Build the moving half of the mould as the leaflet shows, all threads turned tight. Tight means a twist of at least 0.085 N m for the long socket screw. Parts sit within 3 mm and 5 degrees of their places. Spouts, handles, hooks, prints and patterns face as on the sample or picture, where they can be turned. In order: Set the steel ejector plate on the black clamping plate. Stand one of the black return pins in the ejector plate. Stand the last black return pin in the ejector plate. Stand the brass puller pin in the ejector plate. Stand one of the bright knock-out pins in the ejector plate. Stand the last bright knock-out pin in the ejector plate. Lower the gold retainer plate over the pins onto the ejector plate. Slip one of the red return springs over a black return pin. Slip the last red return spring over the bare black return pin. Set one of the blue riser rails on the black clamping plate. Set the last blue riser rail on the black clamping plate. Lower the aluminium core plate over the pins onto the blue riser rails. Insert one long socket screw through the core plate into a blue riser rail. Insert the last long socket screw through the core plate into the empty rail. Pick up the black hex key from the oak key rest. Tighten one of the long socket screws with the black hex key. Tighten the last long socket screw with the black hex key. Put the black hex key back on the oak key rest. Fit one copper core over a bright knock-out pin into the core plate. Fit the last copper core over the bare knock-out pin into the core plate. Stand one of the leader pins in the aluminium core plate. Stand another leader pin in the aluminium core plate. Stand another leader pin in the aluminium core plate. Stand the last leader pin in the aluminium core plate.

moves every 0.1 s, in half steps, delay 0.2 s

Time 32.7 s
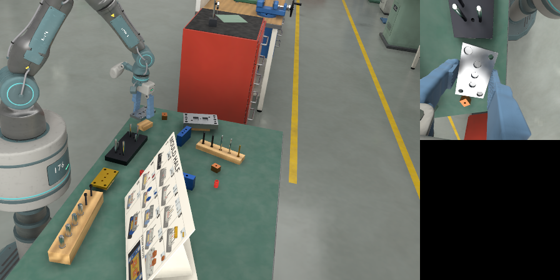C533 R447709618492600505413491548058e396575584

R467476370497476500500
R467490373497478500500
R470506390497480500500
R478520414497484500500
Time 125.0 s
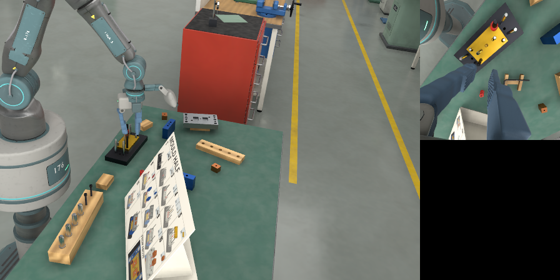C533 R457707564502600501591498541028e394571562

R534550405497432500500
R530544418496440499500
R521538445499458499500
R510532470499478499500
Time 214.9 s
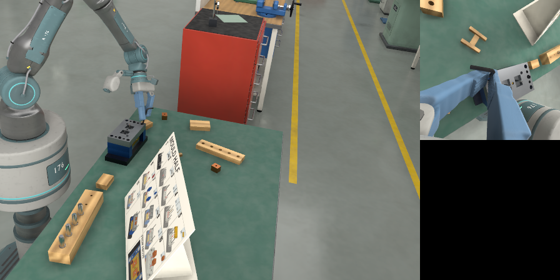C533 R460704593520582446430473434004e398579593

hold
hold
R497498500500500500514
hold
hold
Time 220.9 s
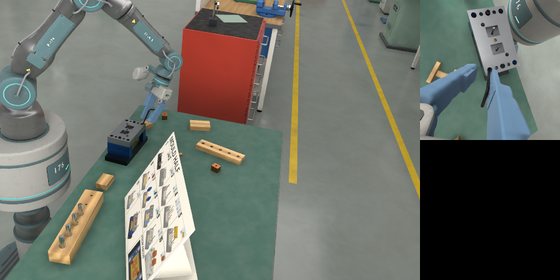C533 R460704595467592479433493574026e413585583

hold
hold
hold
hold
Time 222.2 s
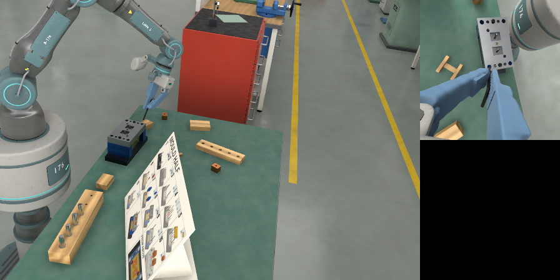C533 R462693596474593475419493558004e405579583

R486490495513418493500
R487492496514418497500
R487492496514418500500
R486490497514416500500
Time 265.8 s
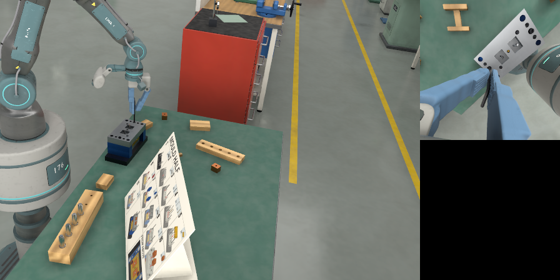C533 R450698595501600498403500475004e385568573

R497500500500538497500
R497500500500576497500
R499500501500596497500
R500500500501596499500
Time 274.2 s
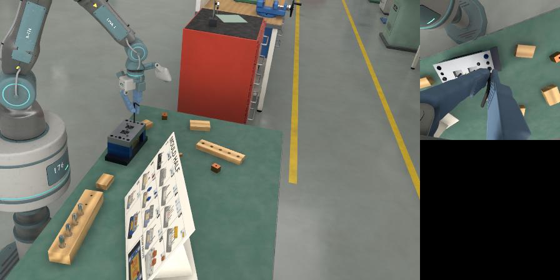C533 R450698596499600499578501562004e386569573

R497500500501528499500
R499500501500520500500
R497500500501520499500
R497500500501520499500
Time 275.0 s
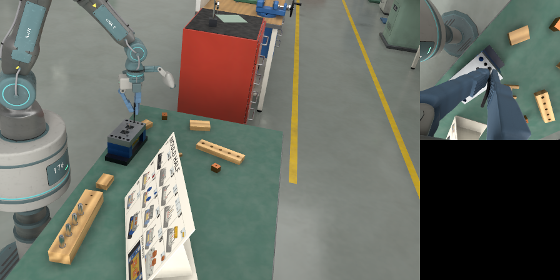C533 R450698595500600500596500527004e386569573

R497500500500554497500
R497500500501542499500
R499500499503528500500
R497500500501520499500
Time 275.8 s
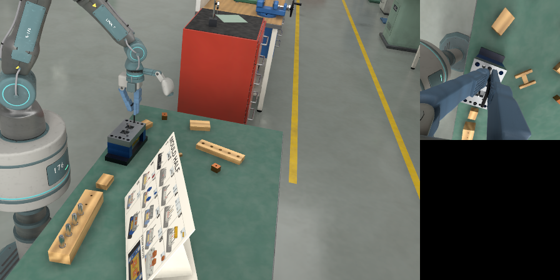C533 R450698595500600499598500478004e386569573

R497500500501546499500
R497500500501554499500
R497500500501554499500
R499500501500542500500
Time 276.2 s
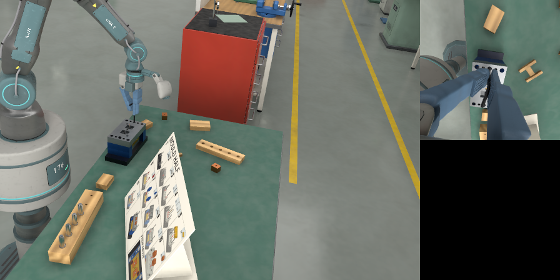C533 R450698595501600500587499451004e385568572

R499500501500528500500
R499500501501520499500
R499500501501518499500
R499500501501518499500
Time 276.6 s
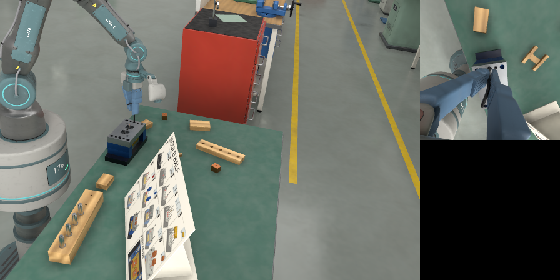C533 R450698595501600499573499432004e385569573

R499498501501516499500
R499492501501504499500
R499486501501484499500
R500486500503442500500
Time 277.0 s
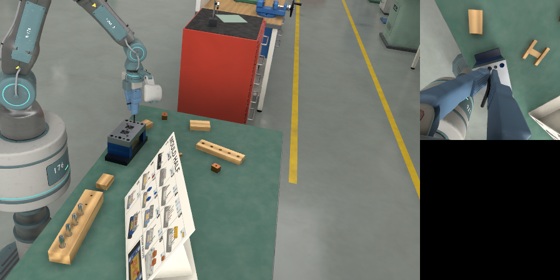C533 R450698595501600499566499425004e385568572

R499492501501404501500
R497496500500384500500
R497498500500382500500
R497498500500382500500
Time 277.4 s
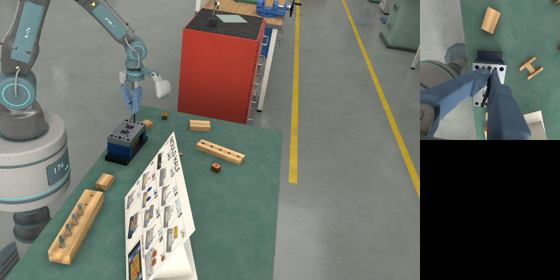C533 R450697596501600500596499472004e385568572

R496498499501380501500
R497498500501380501500
R496496499501380501500
R497496500500382503500
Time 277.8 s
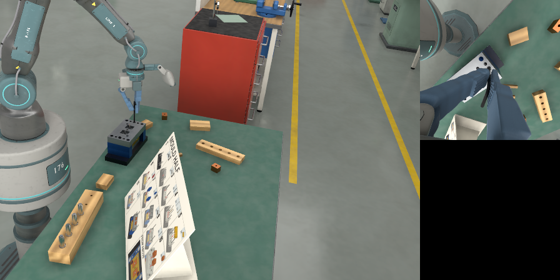C533 R450697596500600500585500553004e385568572

R496496499499382501500
R496498499500380500500
R496498499501380501500
R497498497500380503500
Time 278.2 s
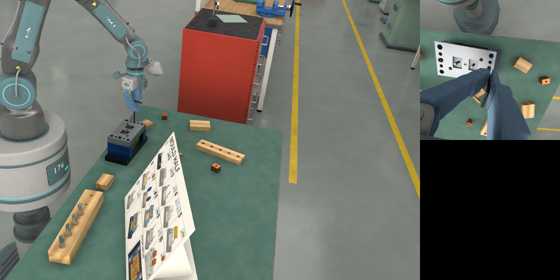C533 R450697596500600499518501598004e384568572

R497498497500380503500
R497498497500380503500
R496498499499382501500
R497498497499382501500
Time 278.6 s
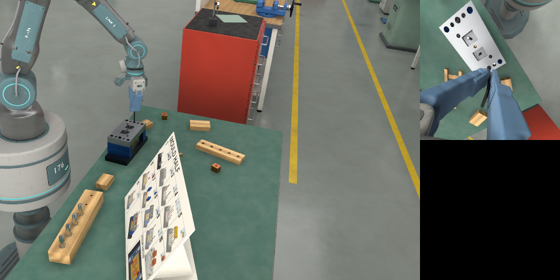C533 R450697596500600499439501579004e385568572

R497496497500380500500
R499496496500380503500
R499498496500388503500
R497502497499426501500
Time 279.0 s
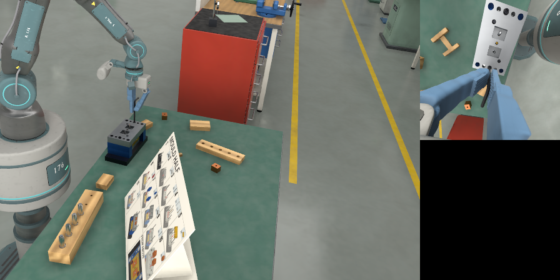C533 R450697595501600498400501508004e384568572

R499504499
R497506500
R497506500500500500500
R499504499
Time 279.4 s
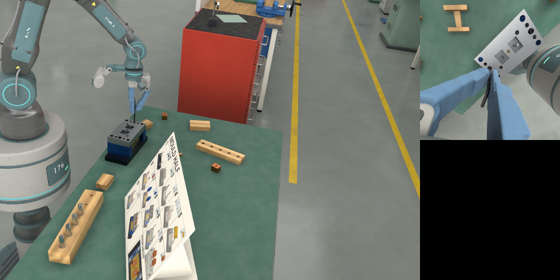C533 R450698595501600498403500475004e385568573

R499502499
R499500499501500499500
hold
hold
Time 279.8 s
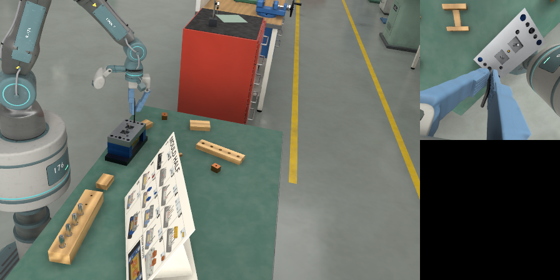C533 R450698595501600498403500475004e385569573

R499500499501522499500
R497500500500546497500
R497500500500558497500
R500500500500556500500
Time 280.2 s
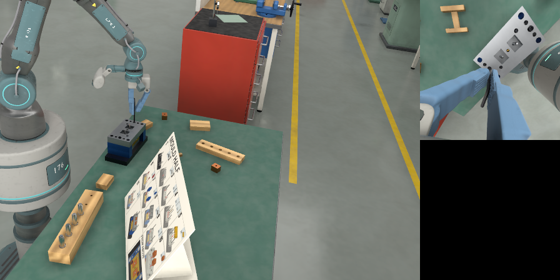C533 R449698595501600498401501489004e385568573

R499498499501480501500
R499498499500460500500
hold
hold
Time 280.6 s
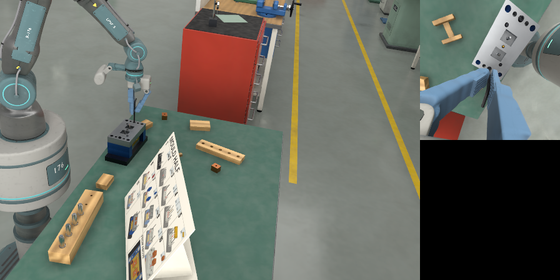C533 R450698595500600498400500490004e385569573

hold
R499498499501514499500
R497500500500524497500
R497500500500522497500
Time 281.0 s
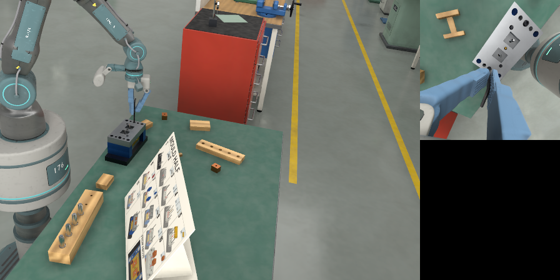C533 R450698595501600498400500493004e385569573

hold
R499500499
hold
hold
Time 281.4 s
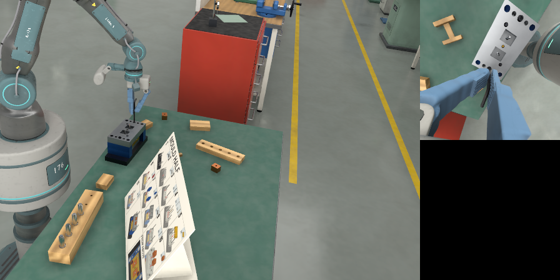C533 R449698595501600498400501503004e385568573

R499500499500522500500
R499500499500546500500
R497500500500560497500
R499498499500484500500
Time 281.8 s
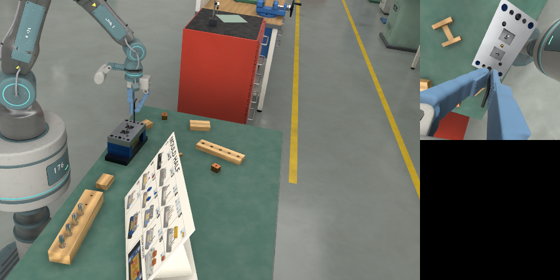C533 R450698595500600498402501517004e385569573

hold
hold
R497498500499500499500
hold
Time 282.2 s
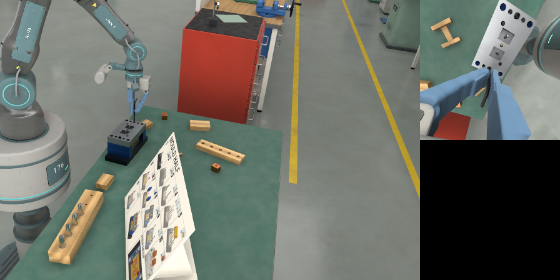C533 R450698595500600498401500510004e386569573

R496498499500506497500
R499500499501518499500
R499500499500524500500
R499500499500516500500
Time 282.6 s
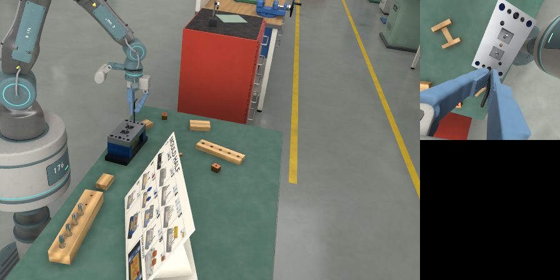C533 R449698595501600497401502515004e385568573

hold
hold
R499500499500518500500
R497500500499532499500
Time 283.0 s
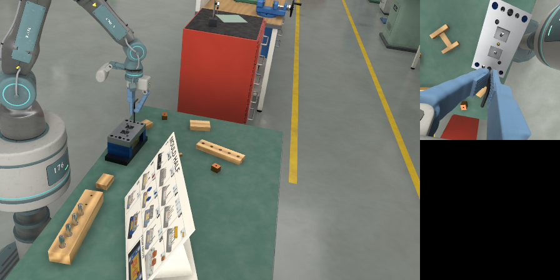C533 R449698595501600497402501522004e385569573

R497500500499528499500
hold
hold
hold
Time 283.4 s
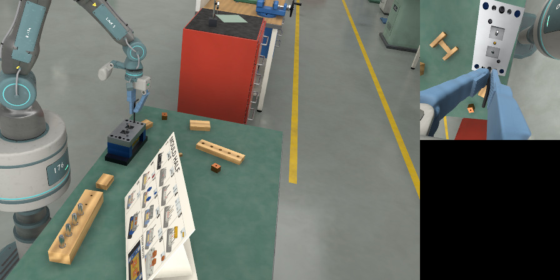C533 R450698595501600497407502536004e385569573

R497498500500496500500
R497494500500490500500
R497480500
R497466497500494500500
R496460490501486499500
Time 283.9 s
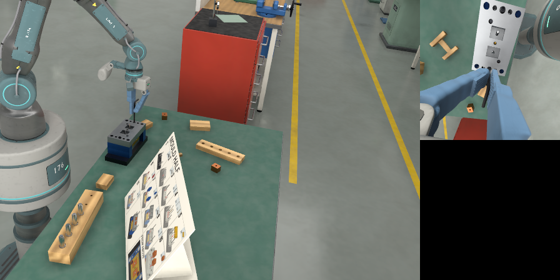C533 R449698595501600497405502532004e385568573

R494468480503476500500
R493478470501458501500
R490488462500444500500
R485492455500432500500
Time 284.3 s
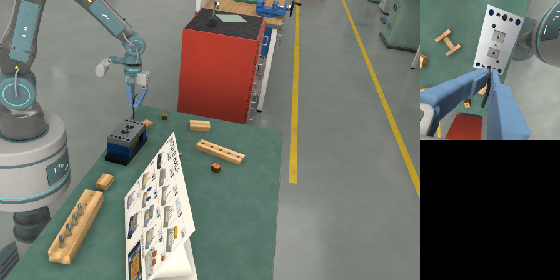C533 R449692593501600498402502521004e379566570

R484492448500426500500
R484492448500422500500
R484492448500422500500
R484492448500424500500
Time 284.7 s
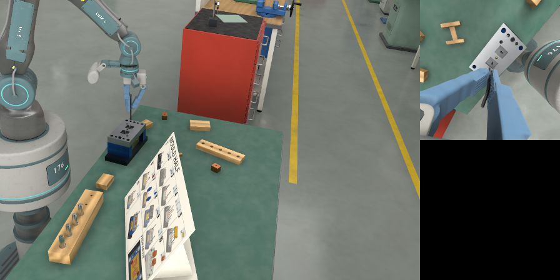C533 R447690584502600499404502472004e375565566

R484492448500424500500
R485492449500424500500
R485492449499424501500
R487492453499432501500
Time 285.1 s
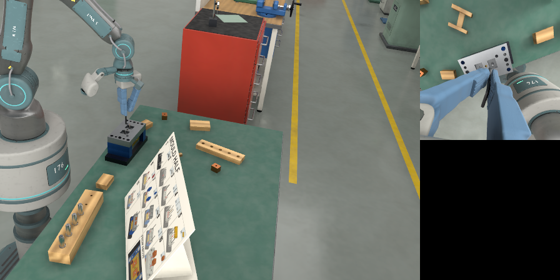C533 R444689574502600501432502427004e370564563

R487494462497442500500
R490494473499458499500
R494496483500474500500
R497496492500488500500
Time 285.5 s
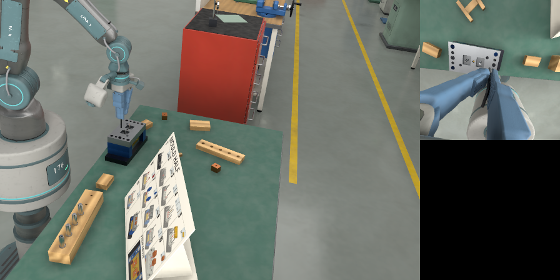C533 R442688565501600501470502405004e368564562

R497498497
hold
hold
hold
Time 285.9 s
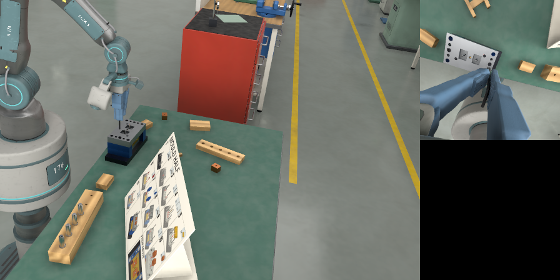C533 R441688564501600501478501402004e367564562

hold
R499498501500498500500
hold
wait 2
R499506499
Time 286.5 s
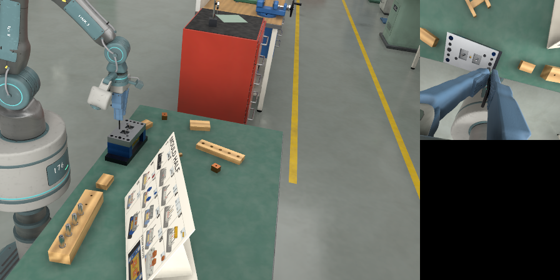C533 R441688564501600501479501402004e368564562

R499516499
R499530499
R499536499
R497530500
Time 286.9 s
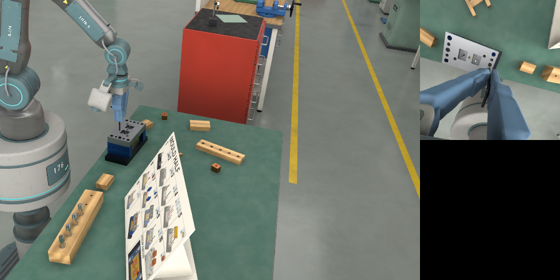C533 R442691564501600501479501402004e370564562

R499518501
R499508501
hold
hold
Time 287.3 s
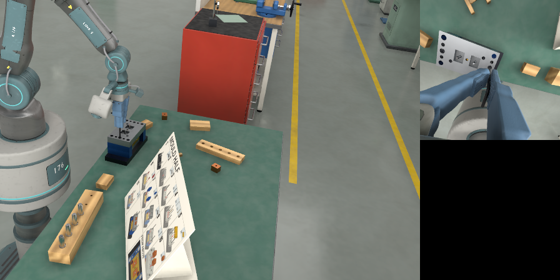C533 R442696564501600501479501402004e374565562

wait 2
R497500500
R497502500500522500500
R497502500500558500500
R497502500500588500500
R499500501500598500500
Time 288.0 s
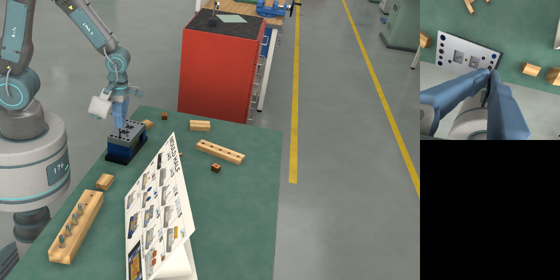C533 R441697564501600501469501405004e375565562

R499500501500600500500
R499500501501582499500
R500500500501558499500
R500500500501540499500
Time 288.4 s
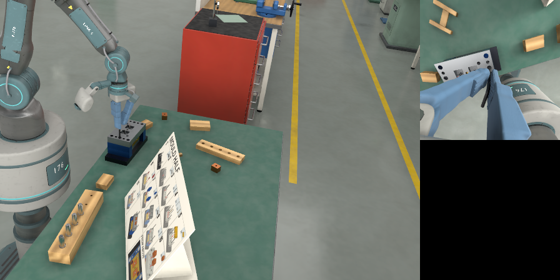C533 R441697564501600500417501444004e374565562

R500500500500534500500
R500500500501534499500
R500500500501534499500
R499500501500534497500
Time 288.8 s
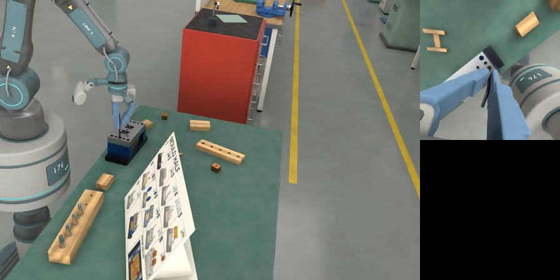C533 R441697564501600500405501470004e374565562

R499498501499550499500
R500500500500574500500
R500500500501582499500
R499500499501554499500
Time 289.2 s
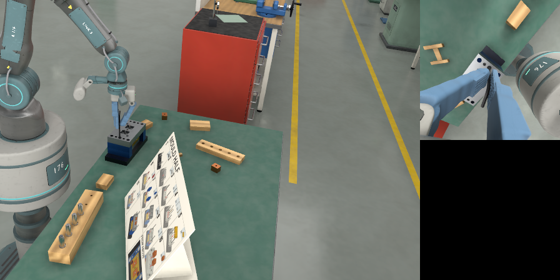C533 R441697564502600500400502501004e374565562

hold
hold
hold
hold
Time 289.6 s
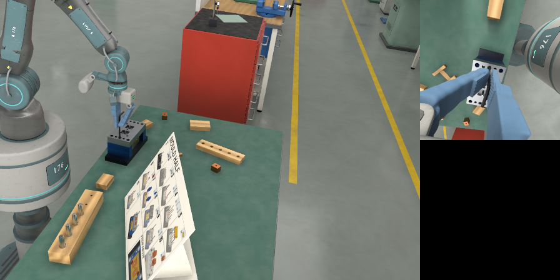C533 R441697564501600500405501532004e374565562

hold
hold
R500500500
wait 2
R499500501
R497500500
hold
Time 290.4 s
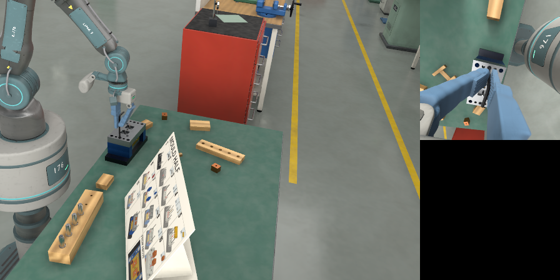C533 R441697564501600500405501532004e374565562

R497500497
hold
R499500496
hold
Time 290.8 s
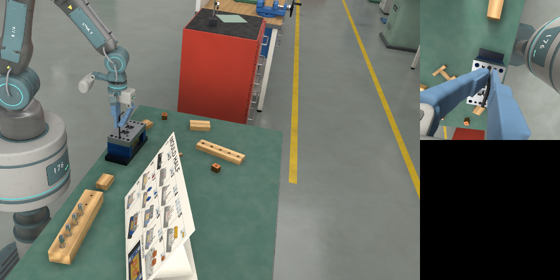C533 R441697564502600500405501532004e374565562

R501500496
R503500497
R503500500
R501500501
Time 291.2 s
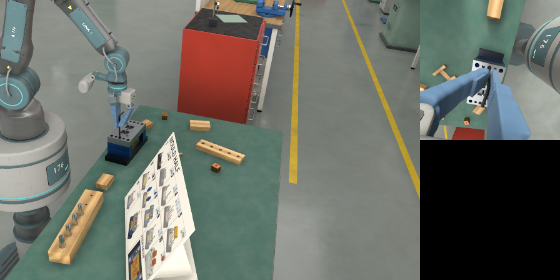C533 R441697564501600501405501532004e375565562

R500500503
hold
R497500503
R499498501500500500500
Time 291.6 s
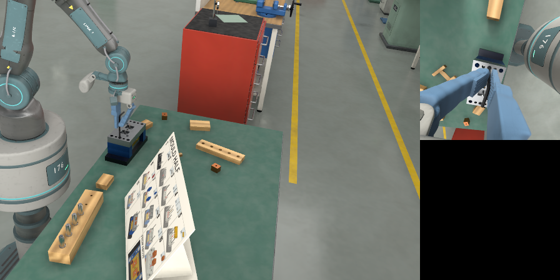C533 R441697564501600500405501532004e375565562

hold
hold
hold
hold
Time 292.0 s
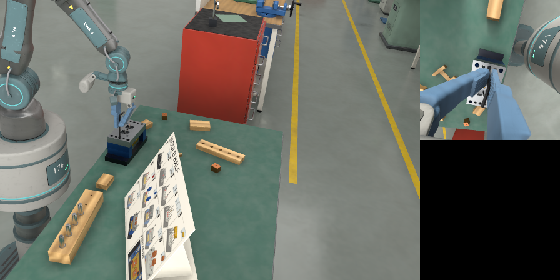C533 R441697564500600499405501532004e375565562

hold
R497502503500498497500
hold
R499502501501518499500
R499502501503554500500
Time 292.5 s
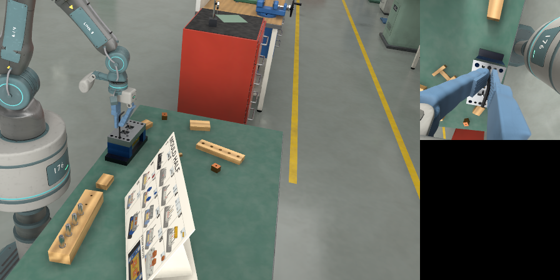C533 R441697564502600499405502531004e374565562

R500500503501586499500
R497500503500598497500
R500498503501598499500
R500498503501598499500
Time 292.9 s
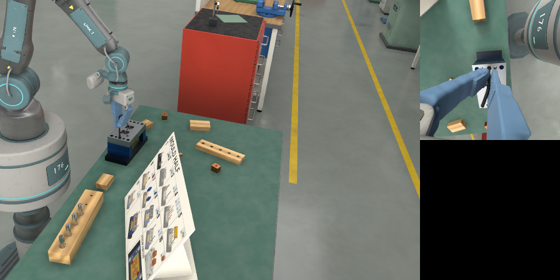C533 R441697565501600498432502573004e374565562

R500500503501600499500
R499500501500600497500
R499502501501600496500
R500500500501598499500
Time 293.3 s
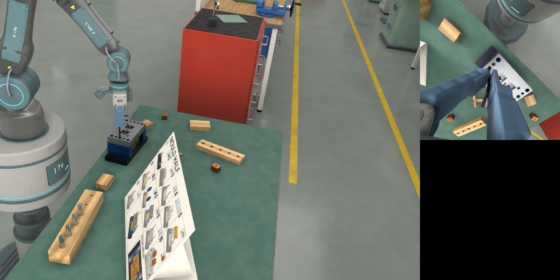C533 R441697565501600498494502600004e375565562

R499500501501568499500
R499498501500530500500
hold
hold
